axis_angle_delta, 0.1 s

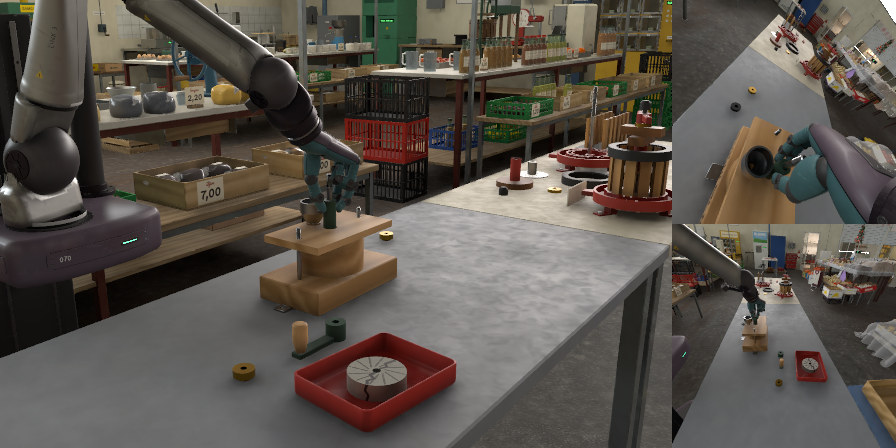R 426 302 150, 0 0 -100, 24 97 0, 13, tips 15 32 124, 24 59 125, 6 60 125, -10 43 56, -22 42 51. Base. Camera 1155 -554 446, -62 74 -28, 77 64 -1

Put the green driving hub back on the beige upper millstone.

position: 0.0 0.0 0.1; rotation: -0.73 0.53 0.43 0.1; gripper: 0.1; thumb: 0.1 0.0 0.0; index: 0.0 0.1 0.0; middle: 0.0 -0.1 0.0; ring: 0.0 -0.1 0.0; little: 0.0 0.0 0.0
base: 0.0 0.0 0.0
